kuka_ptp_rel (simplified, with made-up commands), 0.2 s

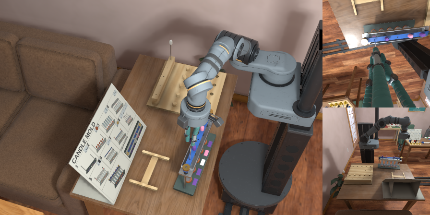R joints -1 -74 41 52 -32 103 13, 342 443 318, 1 3 -100, 49 -87 -2, 15. Torso joints 800. Base. Camera 241 1234 1498, 16 -60 -78, -97 -25 -1

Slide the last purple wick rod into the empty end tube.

PTP_REL {A1 2.23, A2 -2.41, A3 1.83, A4 2.32, A5 2.45, A6 -5.53, A7 2.62}
GRIP(7.4)
SET_torso({t1 -1.7})
